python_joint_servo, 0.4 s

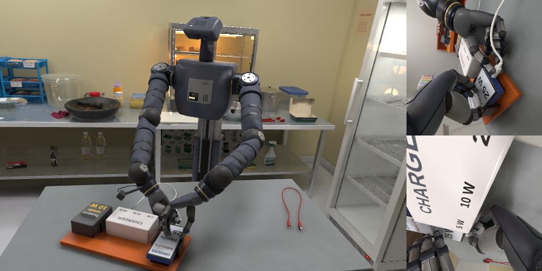R joints 62 -12 -55 13 97 -53 110, 680 136 47, 30 95 -9, -17 -4 -98, 0, tips 13 40 124, 16 57 125, 6 45 63, -10 43 56, -22 42 51. L joints 56 17 -39 43 78 -52 -101, 754 163 70, 59 2 -81, -6 100 -1, 29, tips 15 -25 124, 21 -69 126, 4 -68 125, -12 -69 122, -28 -71 109. Torso joints 771. Base. Camera 1413 430 666, -89 -27 -35, -31 95 6
right.servo_j([1.078, -0.201, -0.963, 0.226, 1.686, -0.919, 1.918])
right.gripper.move(0.000)
right.move_thumb(0.013, 0.040, 0.124)
right.move_index(0.016, 0.057, 0.125)
right.move_middle(0.006, 0.045, 0.063)
right.move_ring(-0.010, 0.043, 0.056)
right.move_little(-0.022, 0.042, 0.051)
left.servo_j([0.978, 0.298, -0.684, 0.749, 1.354, -0.902, -1.766])
left.gripper.move(0.029)
left.move_thumb(0.015, -0.025, 0.124)
left.move_index(0.021, -0.069, 0.126)
left.move_middle(0.004, -0.068, 0.125)
left.move_ring(-0.012, -0.069, 0.122)
left.move_little(-0.028, -0.071, 0.109)
torso.move(0.771)
base.move(0.000, 0.000, 0.000)

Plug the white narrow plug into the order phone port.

right.servo_j([1.108, -0.239, -0.939, 0.125, 1.708, -0.922, 1.856])
right.move_thumb(0.024, 0.065, 0.112)
right.move_index(0.021, 0.029, 0.111)
right.move_little(-0.021, 0.042, 0.051)
left.servo_j([0.987, 0.277, -0.689, 0.698, 1.354, -0.901, -1.789])
left.gripper.move(0.033)
left.move_thumb(0.015, -0.026, 0.125)
left.move_index(0.024, -0.078, 0.127)
left.move_middle(0.004, -0.069, 0.125)
